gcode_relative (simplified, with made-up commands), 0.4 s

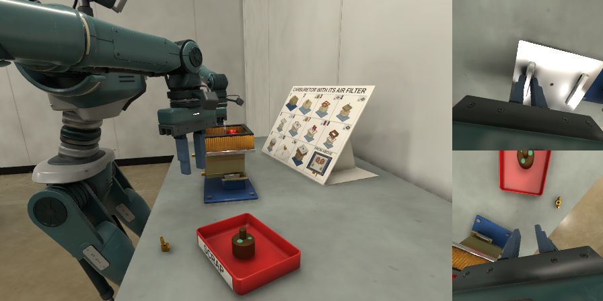R 307 -306 133, 2 0 -100, -71 -70 -1, 30. L 391 179 87, 0 0 -100, 0 -100 0, 13. Base. Camera 342 -826 295, 6 97 -25, 100 -8 -5

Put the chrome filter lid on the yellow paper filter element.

T1 G91 G1 X-41.4 Y-59.0 Z-52.2 A0.7 B0.7 C-25.8 S30.5
T2 G91 G1 X3.9 Y-45.2 Z78.8 A0.0 B0.0 C0.0 S0.3
